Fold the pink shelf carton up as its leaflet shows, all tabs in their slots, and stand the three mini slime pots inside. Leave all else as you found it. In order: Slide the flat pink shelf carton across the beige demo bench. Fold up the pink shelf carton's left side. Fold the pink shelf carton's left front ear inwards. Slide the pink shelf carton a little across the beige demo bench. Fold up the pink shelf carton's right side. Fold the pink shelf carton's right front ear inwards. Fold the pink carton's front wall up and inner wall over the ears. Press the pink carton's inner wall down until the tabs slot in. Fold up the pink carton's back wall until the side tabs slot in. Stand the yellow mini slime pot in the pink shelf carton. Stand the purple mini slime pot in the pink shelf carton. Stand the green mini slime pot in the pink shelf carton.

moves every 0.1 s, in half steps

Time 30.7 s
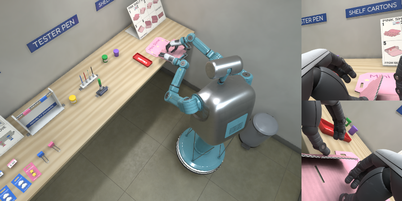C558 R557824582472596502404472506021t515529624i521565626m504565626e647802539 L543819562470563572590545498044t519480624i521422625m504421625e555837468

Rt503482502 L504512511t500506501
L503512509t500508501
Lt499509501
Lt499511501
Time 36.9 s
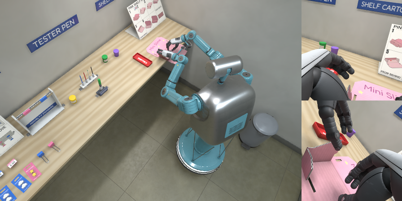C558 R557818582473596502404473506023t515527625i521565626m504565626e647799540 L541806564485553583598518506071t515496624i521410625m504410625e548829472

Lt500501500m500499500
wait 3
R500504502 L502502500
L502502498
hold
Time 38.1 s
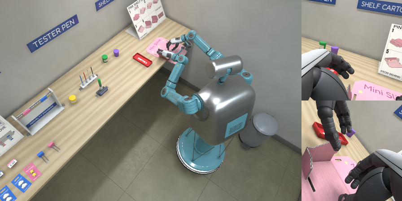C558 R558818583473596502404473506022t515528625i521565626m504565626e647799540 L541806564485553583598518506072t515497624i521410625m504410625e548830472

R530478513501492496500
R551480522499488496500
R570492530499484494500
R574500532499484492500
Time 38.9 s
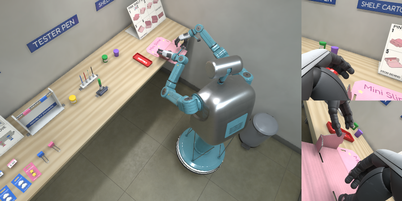C558 R577815591479598499403479491022t515528625i521565626m504565626e653792544 L541806564485553584598518506072t515497624i521410625m504410625e548830472

R500502500
hold
hold
R500500500t510482500i500509500m500509500
Rt509472501i499515502m500512502
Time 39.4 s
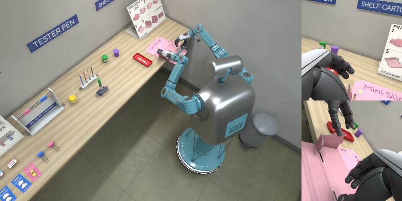C558 R577815591479598499403479491028t517524625i521567626m504567626e653792544 L541806564485553583598518506072t515497624i521410625m504410625e548830472

Rt508473500i500515501m500515503
Rt509478498i501516500m501516502
Rt509482496i502516499m501516501
Rt510483494i501516498m500516500
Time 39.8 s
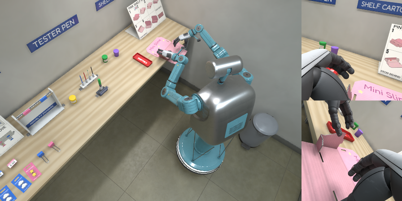C558 R577815591479598499403479491082t530491624i522589627m505588629e653792544 L541806564485553584598518506072t515497624i521410625m504410625e548830472

Rt511487493i501515497m500516499
Rt511491494i501515496m500516498
Rt508496496i501515495m500516497
Rt506498498i501515494m500516496
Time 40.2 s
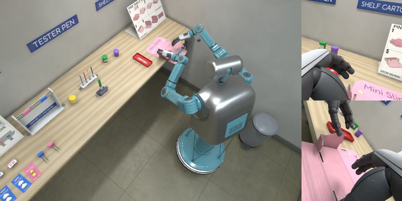C558 R577815591479598499403479491096t543478617i523608622m505608627e653792544 L541806564485553583598518506072t515497624i521410625m504410625e548830472

Rt504500499i501514493m500516495
Rt504500500i501514493m500516494
Rt506500498i501513491m500515492
R500514500t508500498i501511492m500515492
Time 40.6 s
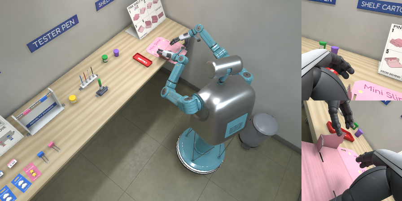C558 R577815591479598499403479491096t549478615i524627613m504629620e653792544 L541806564485553583598518506072t515497624i521410625m504410625e548830472

R500540500t510501497i501508493m500511494
R500564500t509501497m500507496
R500576500t511501495m500504497
R500570500t511501495m500503498
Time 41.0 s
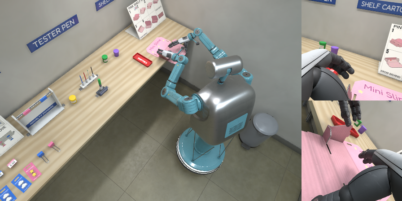C558 R577826591479598499403479491096t561479611i525634606m504641613e654799543 L541806564485553583598518506072t515497624i521410625m504410625e548830472

R500554500
R500534500t505501498
Rt507502497
Rm500499501
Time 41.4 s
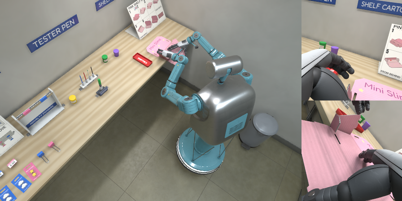C558 R577834591479598499403479491096t572480606i525635606m504643611e654803542 L541806564485553584598518506072t515497624i521410625m504410625e548830472

Rt505503497m500498501
Rt505504498m500499501
Rt503505500
Rt503504500
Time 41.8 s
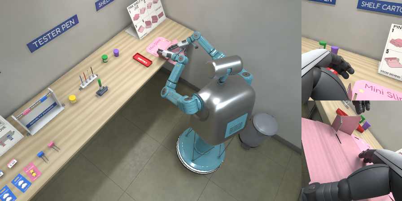C558 R577834591479598499403479491096t578483603i525635606m504643612e654803542 L541806564485553584598518506072t515497624i521410625m504410625e548830472

Rt503501498
Rt502498497
Rt502496496
Rt503498497
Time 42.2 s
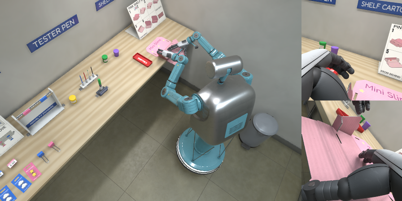C558 R577834591479598499403479491096t581483600i525635606m504642612e654803542 L541806564485553583598518506072t515497624i521410625m504410625e548830472

Rt503500498
Rt504502498
Rt506502496
R500504500t506502495
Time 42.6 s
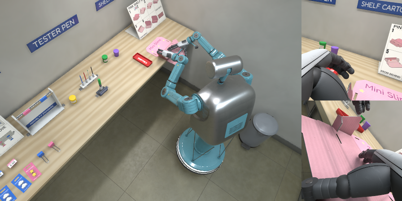C558 R577834591479598499403479491096t587484597i525635606m504642612e654803542 L541806564485553583598518506072t515497624i521410625m504410625e548830472

R500510500t507502494
R500514500t508503493m500500499
R500514500498500498500
R503512496498502498500t506503494m500497502
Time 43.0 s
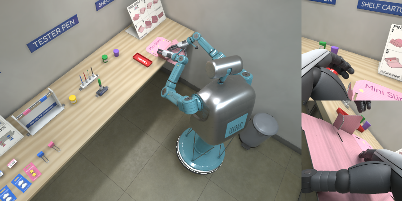C558 R577836591478598498403478491096t596487589i525635606m504645609e654803542 L541806564485553584598518506072t515497624i521410625m504410625e548830472

R508508489500504498500i500499501m500494505
R517508482501506496500i499497503m500492507
R522506477499508496500i500495505m501490508
R522498477499508496500i500495505m501490509
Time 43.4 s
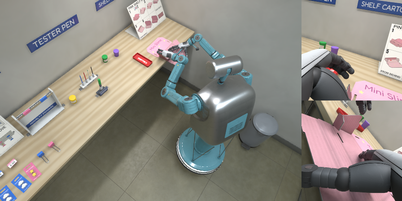C558 R579836588478597500403478496096t600489585i525634607m503644610e661810542 L541806564485553584598518506072t515497624i521410625m504410625e548830472

R520488479499506496500i501497503m502489509
R515466484499504496500i501500500m503489508
R508446491i501503497m503493504
R502440498i500504496m501502498
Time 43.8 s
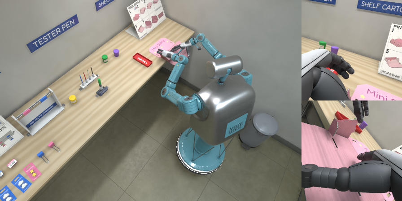C558 R582829585479598500402479499096t600489585i525631610m506633619e665811543 L541806564485553583598518506072t515497624i521410625m504410625e548830472

R500448500i500505495m499508494
R500466500500500500500m498508494
R500484500i500505495
hold
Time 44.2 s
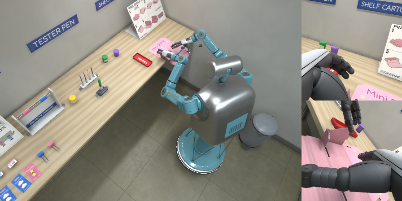C558 R582821584479598500402479499096t600489585i525633608m505641613e664807544 L541806564485553584598518506072t515497624i521410625m504410625e548830472

hold
hold
R504498499497504504500t479496519i497480513m500461513 L502498500498504502500t500494500i500506500m500505500
R508496499494508509500t447499535i496463518m500455513 L504494501495510505500t500489500i500511500m500510500e484494497
R516494501490514515500t420512535i497466514m500462508 L508490501490518511500t500487500i500513500m500512500
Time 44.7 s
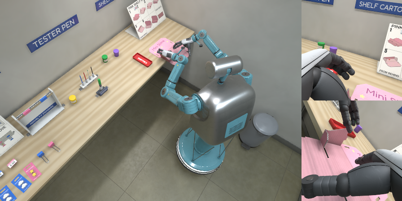C558 R583821584476597499403476502096t577485605i522612621m505610624e666809544 L542806564487554583598519503062t515492624i521416625m504415625e547829472

R520490501485518520500i499482504 L512488500485524516500t500488500i500512500m500512500
R524488500482520523500t467514505i500492499m499490500 L516486501485528518500t500490500i500512500m500512500
R527488498481520527500t491509500i500492499m499488500 L516484503485530520500t500491500i500511500m500512500
R527488498481522527500t498506499i500489500m500488500 L516486503483530519500t500491500i500505500m500505500
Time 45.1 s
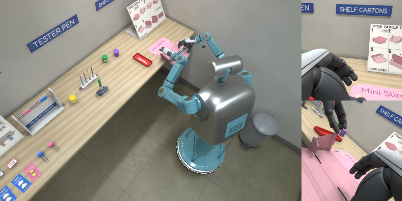C558 R587818584460591492409462519073t516502625i521591625m504589625e674816542 L545803564495562579593531482033t515478624i521431625m504430625e542827471

R526488500480522525500t499508499i500488500m500489500 L516488503483530518500t500497500i500504500m500505500
R526488500480522525500t499509500i500495500m500495500 L518492503483530518500t500497500e464474496
R525490498481522527500t499509500i500496500m500497500 L516496503483532518500m500502500e461470494
R525492498481522527500t500505500i500495500m500496500 L518498503485532520500t501490498i500506499m500503499e468474495
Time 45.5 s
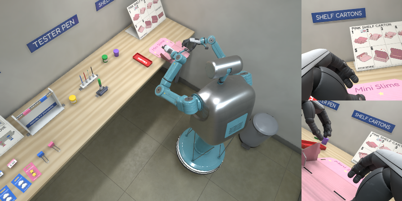C558 R592816584442581488422450539053t515512625i521581625m504580626e681825538 L549802564503571570582539458024t515473624i521435625m504435625e535822471

R525494498481522527500t500499500i500498500m500499500 L518500503485530520500t500498500i500501500m500501500e476478496
R527500498480522525500t500499500i500499500m500499500 L517504505483530518500i500499500m500499500
R527504498480522525500t500502500i500501500m500501500 L515502505483530518500
R525508498482522525500 L518502503483530518500m500499500
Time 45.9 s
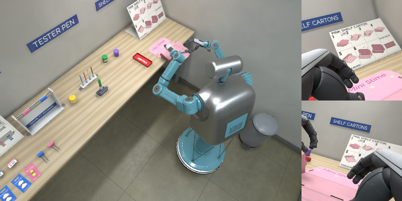C558 R597814583426566488440444558050t515513625i521578626m504578626e687834530 L552803565507579560565543437021t515471624i521436625m504435625e531817470

R523512498481522527500 L518502503483530519500
R525514496481522527500 L518504503483530519500t500501500
R525514496482522525500 L518502503485530518500
R523512496482522525500 L520502503485530518500
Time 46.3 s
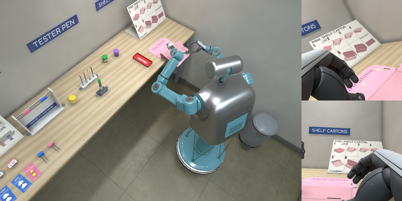C558 R601816583414550493462444573048t515515625i521578626m504578626e690844520 L556804565507587549543542420022t515472624i521435625m504434625e528812471

R523512496480522525500 L519504505483530518500
R521512495482520525500 L519504505483530519500
R519510497484520524500 L520502503483530518500
R514508498487516518500 L518502503485530518500
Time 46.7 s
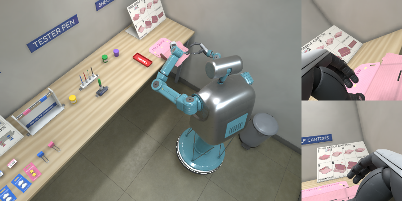C558 R606818582406533501484449585048t515515625i521578626m504578626e689851509 L560805565504593536519535408022t515472624i521435625m504434625e528807473

R511506498490510513500 L516502503485528516500
L514504502488520512500
L510502502492514509500
hold
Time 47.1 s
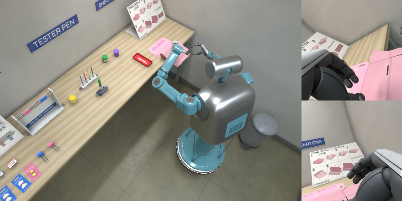C558 R607818582404527504490452587048t515515625i521578626m504578626e688853505 L563805566500596528501528404022t515472624i521435625m504434625e529803476

hold
hold
B504502497
B514509488
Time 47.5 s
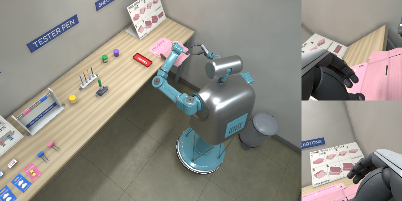C558 R607818583404528505491452587048t515515625i521578626m504578626e687853505 L563805566500596528500528404022t515472624i521435625m504434625e529802476

R500502502 B527517476
B536523468
B537523467
B530519474
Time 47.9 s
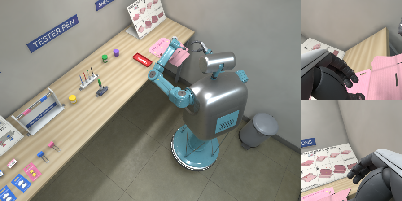C558 R607819594405528513498452588048t515515625i521578626m504578626e681853510 L562806581502596528492528404022t515472624i521435625m504434625e520802494

B517510486
hold
hold
hold
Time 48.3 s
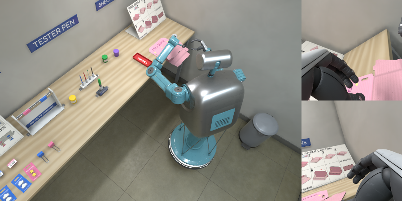C558 R608818597405528515500452588048t515515625i521578626m504578626e679853511 L562805586503596528489528405022t515472624i521435625m504434625e518802500

hold
hold
hold
R500508498 L500514500
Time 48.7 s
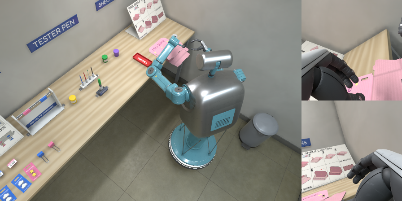C558 R608818597405528515500452588048t515515625i521578626m504578626e679853511 L562805585503596528490528405022t515472624i521435625m504434625e518802500

R499516496500502500500 L500532500
R498514498 L500554500
R498506500 L500566498
R500502500 L498570498
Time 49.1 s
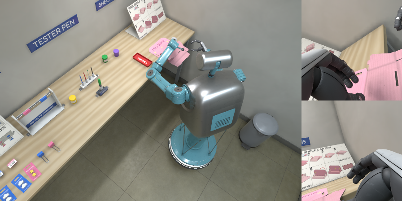C558 R608821597405528516501452588048t515515625i521578626m504578626e679854510 L562815585503596528490528405022t515472624i521435625m504434625e518808497

L498562500500502500500
L500546500
L500528500
L500516500
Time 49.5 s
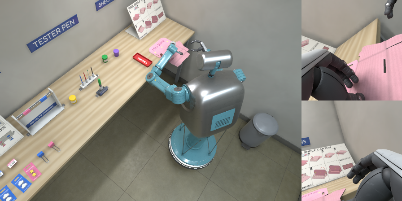C558 R608821596405528516501452588048t515515625i521578626m504578626e679854510 L562824585503596528489528405021t515471624i521435625m504434625e517814495

L500516500
L500516502
L500516502t500502501
Lt500503501
hold
Lt500504501
R500508502501500504500
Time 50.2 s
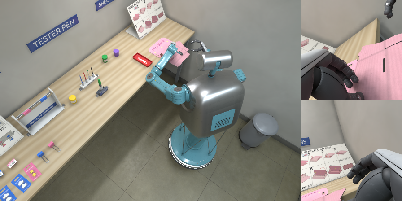C558 R608821596405528516501452588048t515515625i521578626m504578626e679854510 L562825585503596528489528405020t515470624i521435625m504434625e517814494

R502522502500500510500 Lt501505501
R499536504499500518500
R497546508500500524500 Lt501505502
R485544520498502522500 Lt501505502
